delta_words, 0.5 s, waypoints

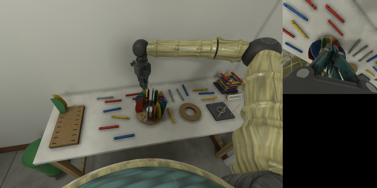R 13 536 577, 6 100 -8, 85 -1 53, 2. Base. Camera 729, 0 73 69, 100 0 0

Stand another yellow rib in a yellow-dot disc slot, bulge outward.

R down 11 close 2
